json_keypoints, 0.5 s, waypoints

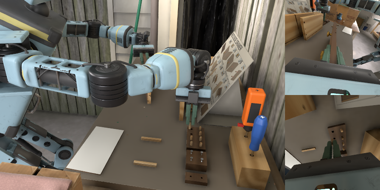R 619 -365 89, -7 -17 -98, 93 -37 0, 6. L 567 125 138, -13 -96 -25, -99 14 1, 15. Base. Camera 315 -1011 551, 18 87 -46, 98 -21 0
{"right": {"points": [627.0, -344.9, 206.7, 606.9, -360.4, 88.6, 631.2, -370.1, 88.7]}, "left": {"points": [583.4, 239.8, 168.2, 550.2, 127.2, 137.9, 584.7, 122.4, 137.7]}, "base": [0.0, 0.0, 0.000]}

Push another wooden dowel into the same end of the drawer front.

{"right": {"points": [577.3, -336.1, 213.9, 575.7, -287.9, 103.6, 594.9, -293.6, 102.7]}, "left": {"points": [583.5, 240.0, 168.5, 557.8, 126.6, 137.2, 578.0, 123.9, 137.1]}, "base": [0.1, 0.0, 0.000]}
